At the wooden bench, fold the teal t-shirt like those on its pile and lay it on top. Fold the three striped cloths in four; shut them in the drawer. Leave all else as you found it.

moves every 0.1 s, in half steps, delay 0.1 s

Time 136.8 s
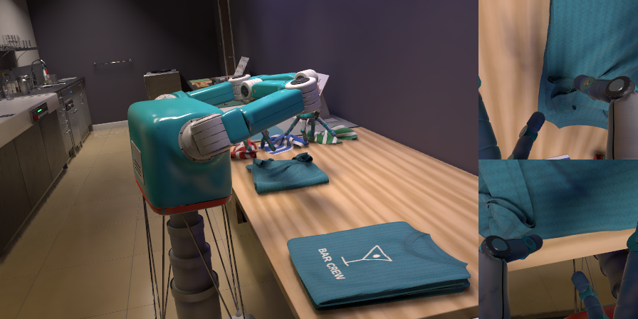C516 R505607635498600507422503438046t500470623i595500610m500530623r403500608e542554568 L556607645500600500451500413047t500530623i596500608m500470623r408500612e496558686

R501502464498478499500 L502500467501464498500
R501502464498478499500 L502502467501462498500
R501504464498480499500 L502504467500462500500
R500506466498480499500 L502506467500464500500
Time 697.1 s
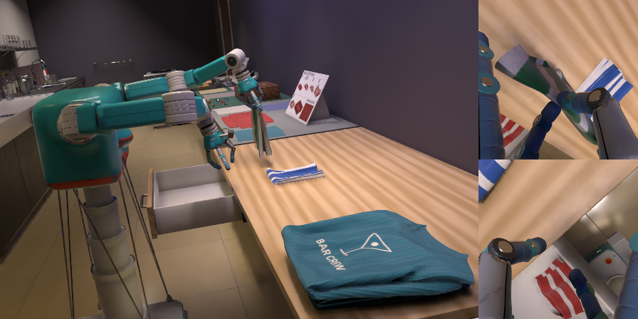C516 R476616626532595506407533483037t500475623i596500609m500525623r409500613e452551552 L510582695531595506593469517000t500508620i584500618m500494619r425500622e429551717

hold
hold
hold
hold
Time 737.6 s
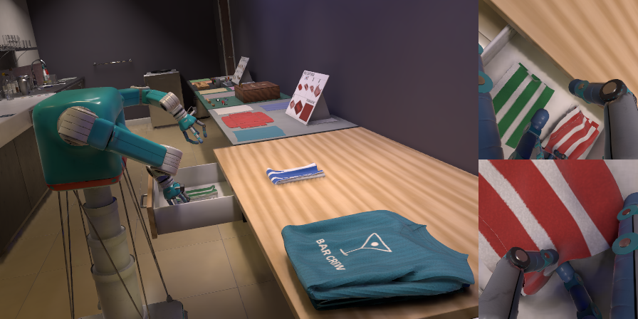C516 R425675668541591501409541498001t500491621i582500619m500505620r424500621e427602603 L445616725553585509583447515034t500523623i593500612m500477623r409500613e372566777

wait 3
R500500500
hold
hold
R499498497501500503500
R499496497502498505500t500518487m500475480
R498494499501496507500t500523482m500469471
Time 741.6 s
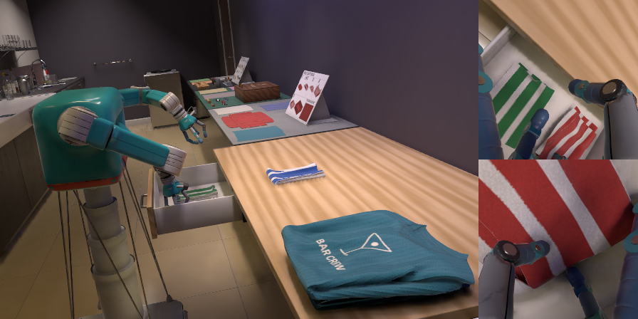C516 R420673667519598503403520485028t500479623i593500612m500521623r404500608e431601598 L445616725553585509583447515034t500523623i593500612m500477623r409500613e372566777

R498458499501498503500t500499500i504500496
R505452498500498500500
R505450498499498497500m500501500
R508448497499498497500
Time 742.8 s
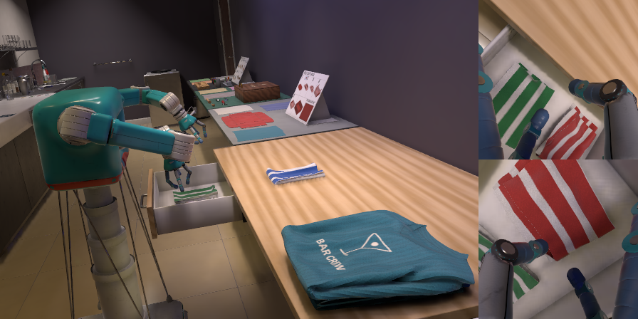C516 R427644664522597505404523483032t500477623i591500613m500523623r404500608e442588593 L445616725553585509583447515034t500523623i593500612m500477623r409500613e372566777

R532462490499500497500
R533464488502500496500
R533466488502500496500
R533470488499500497500
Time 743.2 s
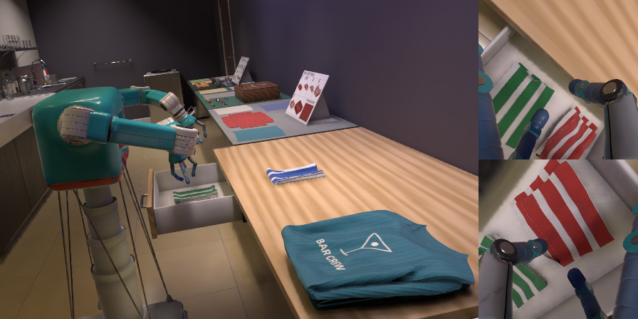C516 R434636662525597505405525483033t500476623i592500612m500523623r404500608e445583590 L445616725553585509583447515034t500523623i593500612m500477623r409500613e372566777

R530476491499500497500t500499500m500501500
R524482492
R516486495501500498500
hold
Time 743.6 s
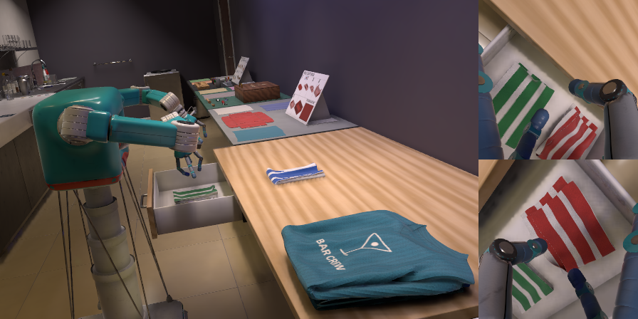C516 R441631660526596505405527483035t500476623i592500612m500524623r404500608e447579587 L445616725553585509583447515034t500523623i593500612m500477623r409500613e372566777

hold
hold
hold
R509494496
R522490493
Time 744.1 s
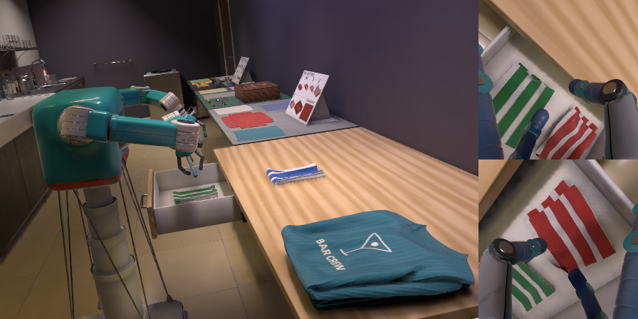C516 R442631660527596505405527483035t500476623i592500612m500524623r404500608e447579586 L445616725553585509583447515034t500523623i593500612m500477623r409500613e372566777

R534486491501500498500
R540484489
R546482486499500497500
R547482484500500496500
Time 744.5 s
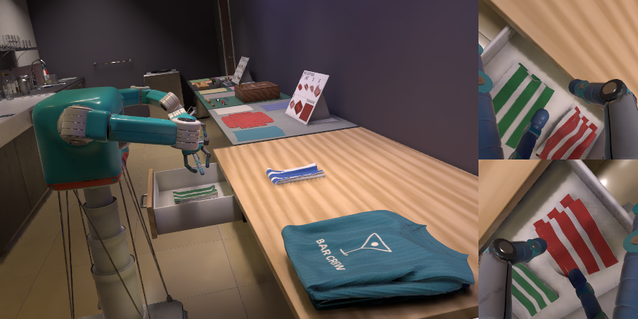C516 R450628658527596506406528483035t500476623i592500612m500524623r404500608e449577583 L445616725553585509583447515034t500523623i593500612m500477623r409500613e372566777

R549484485
R550486486
R550486486501500498500
R549486485500500496500
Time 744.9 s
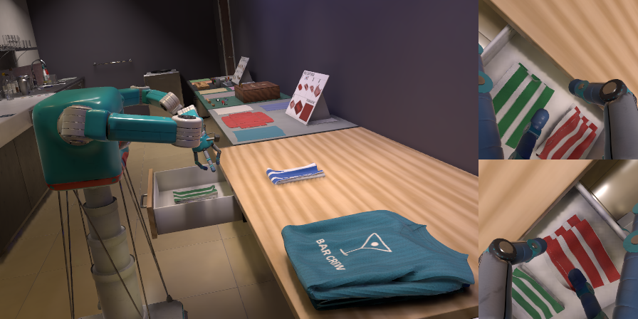C516 R461625654529596506406530483035t500476623i592500612m500524623r404500608e451574579 L445616725553585509583447515034t500523623i593500612m500477623r409500613e372566777

R549490485
R550492486
R551494484501500498500
R550496483502500496500
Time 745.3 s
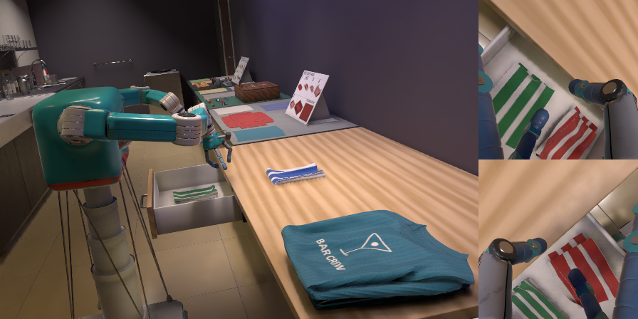C516 R473623651530595506406531483035t500476623i592500612m500524623r404500608e451571576 L445616725553585509583447515034t500523623i593500612m500477623r409500613e372566777

R550498483
R550498483
R550498483
R550500483
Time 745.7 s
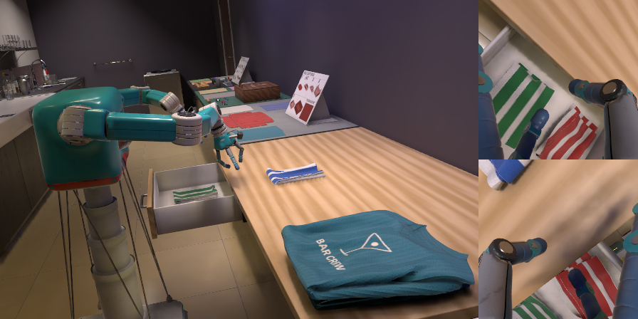C516 R484623648531595506407532483035t500476623i592500612m500524623r404500608e452571573 L445616725553585509583447515034t500523623i593500612m500477623r409500613e372566777

R550500483
R550500483
R550500483
R551502484
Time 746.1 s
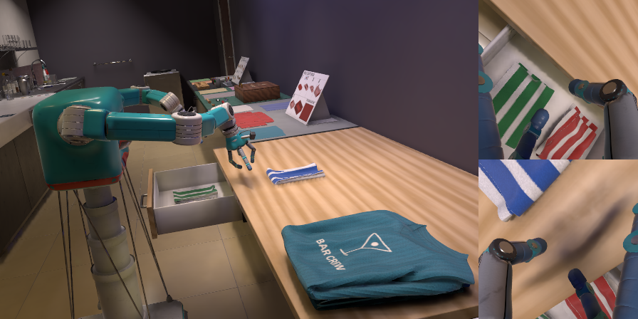C516 R495624644531595506407532483035t500476623i592500612m500524623r404500608e452570573 L445616725553585509583447515034t500523623i593500612m500477623r409500613e372566777

R550504486
R549504488
R549504488499500497500
R550508490
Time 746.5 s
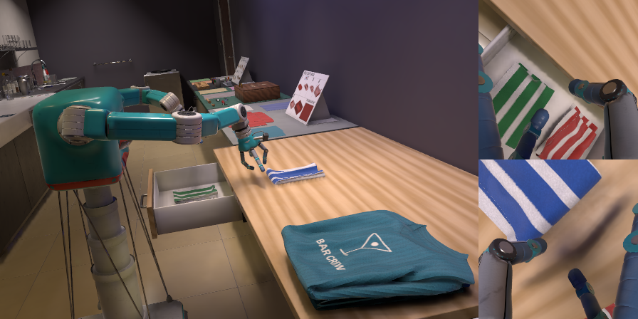C516 R505625642531595506407532483035t500476623i592500612m500524623r404500608e452570575 L445616725553585509583447515034t500523623i593500612m500477623r409500613e372566777

R546518495
R538528497
R523536499
R512538499
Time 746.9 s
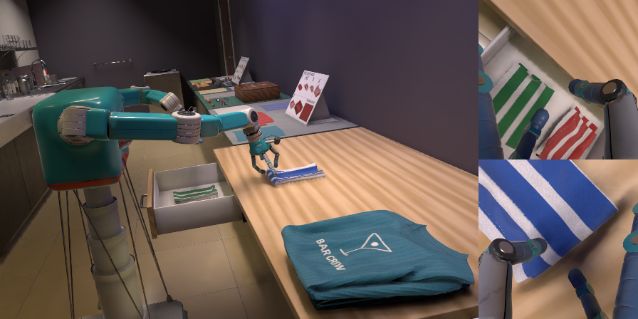C516 R515630641531595506407532483035t500476623i592500612m500524623r404500608e450571583 L445616725553585509583447515034t500523623i593500612m500477623r409500613e372566777

R504528500
R500518500
R498508499
R498502499
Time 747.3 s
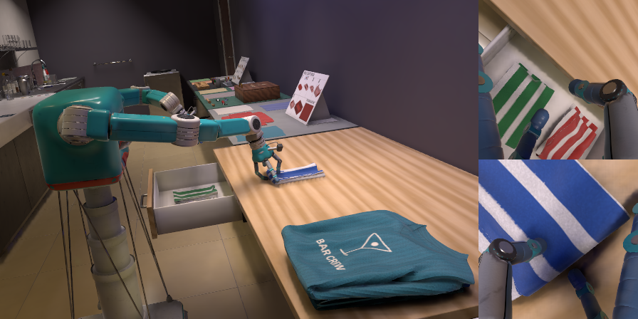C516 R517636641532595506407532483035t500476623i592500612m500524623r404500608e448575587 L445616725552585509583447515034t500523623i593500612m500477623r409500613e372566777

Rm500502501
hold
Rt500501500
R500500500499500497500t500504498i503500497m500497499r501500501
R502502501500500496500t500509496i501500499m500490496r503500503
R503502499501500494500t500516493i499500501m500480491r505500504
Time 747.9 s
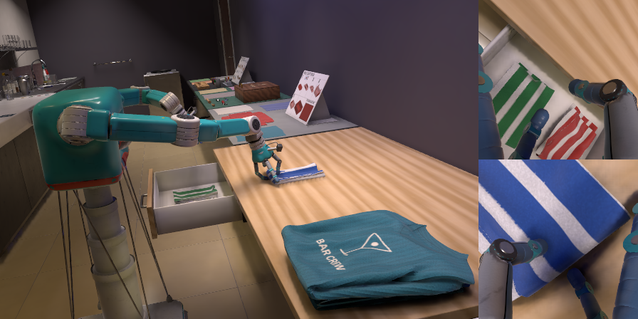C516 R517637641533594506407533483030t500478622i592500612m500522621r404500609e448575587 L445616725553585509583447515034t500523623i593500612m500477623r409500613e372566777

R501498498502500492500t500515493i497500502m500480490r505500504
R500496500502500492500t500519489i497500502m500474483r505500504
R500498500502500492500t500517490i497500502m500478484r505500504
R502498501502500492500t500514492i494500504m500481487r506500504
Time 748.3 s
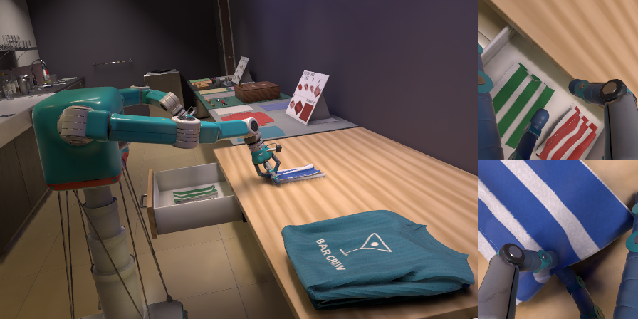C516 R518637641538592507409538484001t500491617i588500615m500506615r410500613e449576585 L445616725553585509583447515034t500523623i593500612m500477623r409500613e372566777

R502500501502500492500t500516490m500479485r506500504
R501500498501500489500t500516490i494500504m500479485r506500504
R501500498502500488500t500516490m500480486r506500503
R500502500503500486500t500516491i497500502m500481488r506500503
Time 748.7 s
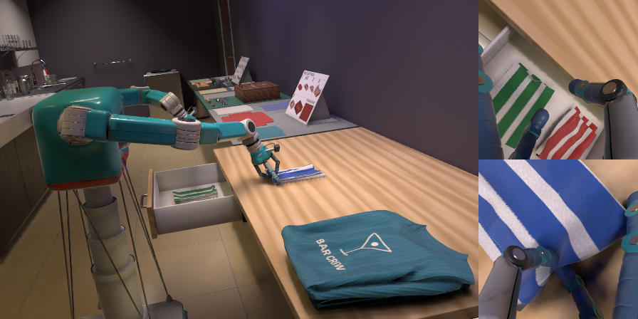C516 R519637641544590508412544484000t500491619i583500618m500505616r416500617e449576581 L445616725553585509583447515034t500523623i593500612m500477623r409500613e372566777

R500504500503500486500t500515492m500483490
R500502500503500481500r505500502
R501502498502500479500t500517489i501500499m500479485
R499502497504500475500t500518488m500478484
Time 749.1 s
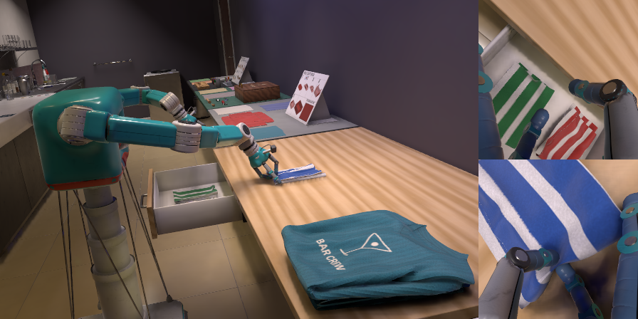C516 R519637641556582510419557485001t500492621i581500620m500506619r423500621e450577577 L445616725553585509583447515034t500523623i593500612m500477623r409500613e372566777

R497502501504500475500t500520485i501500499m500474479
R498500499504500484500t500523482i498500501m500472475
R500500500t500524481i497500502m500471473
R500500500
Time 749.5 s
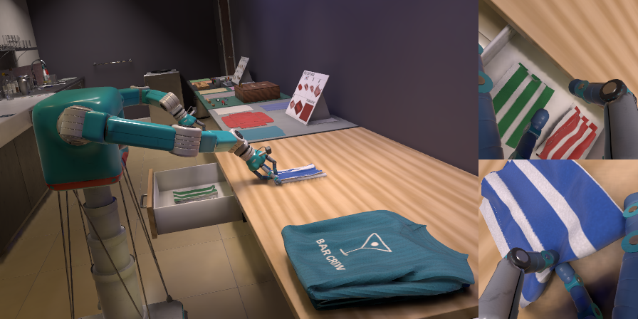C516 R520637641567573513428568487000t500492621i581500620m500505619r424500621e450580572 L445616725553585509583447515034t500523623i593500612m500477623r409500613e372566777

Ri498500501
Ri500500499
Ri501500499
Ri499500500
Ri497500501
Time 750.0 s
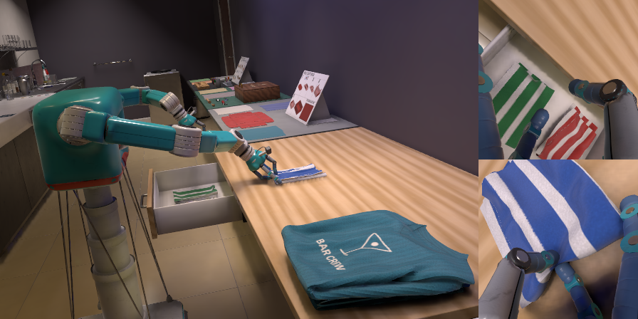C516 R520637641567573513428568487000t500492621i578500621m500505619r424500621e450580572 L445616725553585509583447515034t500523623i593500612m500477623r409500613e372566777

hold
Ri497500501
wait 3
R500490500
R502478501499500502500
R502464501500500504500
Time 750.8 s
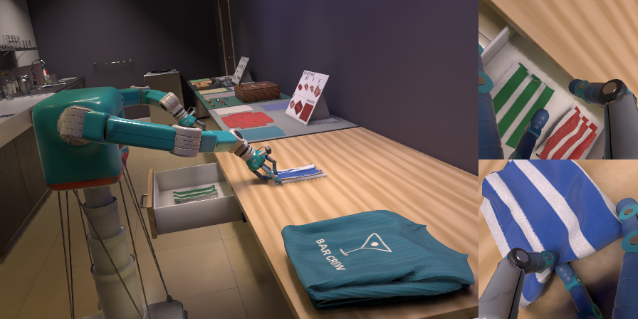C516 R520637641567573513428568487000t500492621i575500622m500505619r424500621e450579572 L445616725553585509583447515034t500523623i593500612m500477623r409500613e372566777

R503454499499500506500
R503448499499500506500
R504448502498500508500
R504448502497500510500
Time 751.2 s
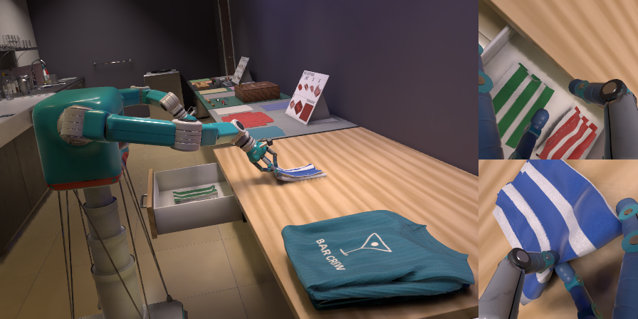C516 R520628641564576512425565487000t500493621i575500622m500505619r424500621e451574571 L445616725553585509583447515034t500523623i593500612m500477623r409500613e372566777

R504448500497500510500
R506446501500500509500
R507446499500502509500
R504448500497500510500
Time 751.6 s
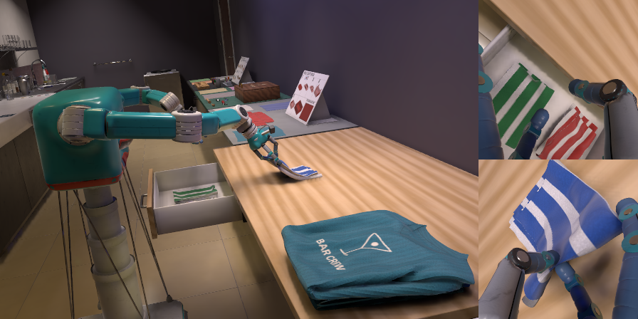C516 R521618642558580511421559486000t500493621i575500622m500505619r424500621e452568573 L445616725553585509583447515034t500523623i593500612m500477623r409500613e372566777

R504448502497500510500
R504448500499500511500
R504450500499500511500
R504452502498500508500
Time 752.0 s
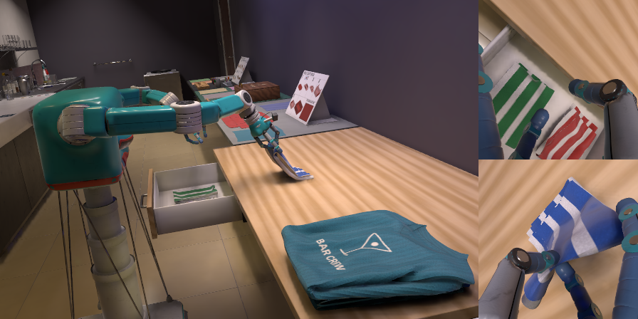C516 R522607642552585510416553485000t500493621i575500622m500505619r424500621e453561576 L445616725553585509583447515034t500523623i593500612m500477623r409500613e372566777

R502458501498500508500
R503466499
R503476499498500504500
R500486500
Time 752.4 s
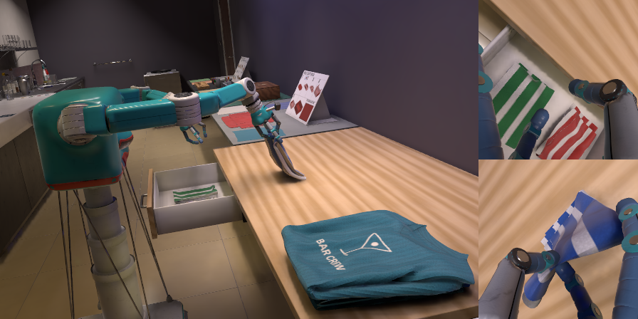C516 R523599642547588509414548484000t500493621i575500622m500505619r424500621e452556580 L445616725553585509583447515034t500523623i593500612m500477623r409500613e372566777

hold
hold
hold
hold
hold
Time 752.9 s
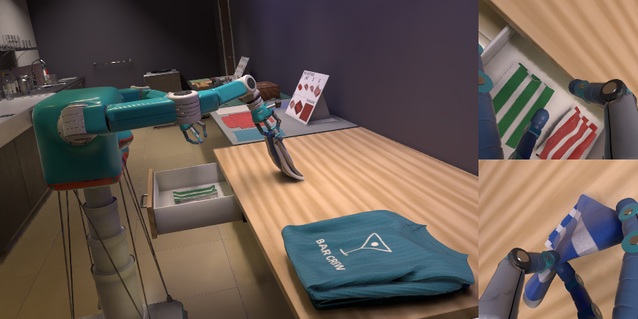C516 R523597642546588508413547484000t500493621i575500622m500505619r424500621e452555581 L445616725552585509583447515034t500523623i593500612m500477623r409500613e372566777

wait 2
R497484501501500503500
R497468501499500506500
R497454501499500511500
R496450503498500512500
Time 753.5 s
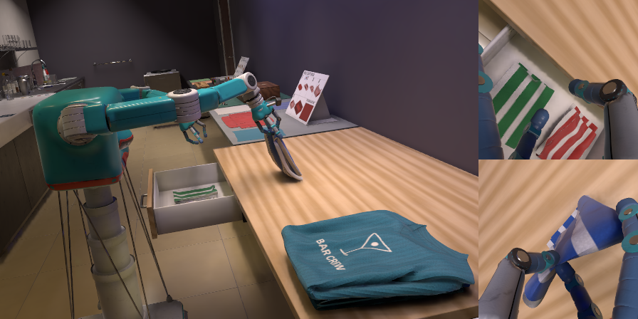C516 R523595642544589508412545484000t500493621i575500622m500505619r424500621e452553583 L445616725552585509583447515034t500523623i593500612m500477623r409500613e372566777

R494454506497500514500
R492460507497500514500
R488464505497500514500
R477470513497500510500
